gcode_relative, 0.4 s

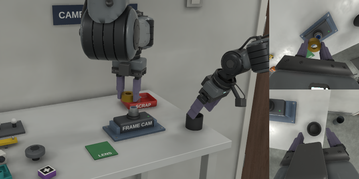R 272 -179 870, 48 14 -87, 28 -96 0, 80. L 364 37 921, 3 0 -100, -74 -67 -3, 41. Base. Camera -474 452 1270, 84 -44 -33, -46 -89 2

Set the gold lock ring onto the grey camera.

T2 G91 G1 X0.4 Y-16.7 Z-26.3 A0.1 B1.4 C-2.6 S31.0
